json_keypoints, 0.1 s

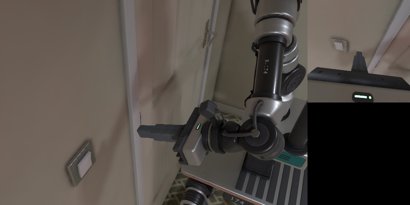R 284 466 1247, 91 -1 -41, 0 -100 1, 0. Camera 67 854 1775, 32 -64 -70, -90 -44 0
{"arm": {"points": [174.4, 466.8, 1295.5, 284.1, 475.9, 1246.6, 284.0, 455.9, 1246.8]}}

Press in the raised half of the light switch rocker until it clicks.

{"arm": {"points": [156.8, 528.2, 1248.6, 274.6, 538.5, 1226.1, 274.7, 518.5, 1226.1]}}
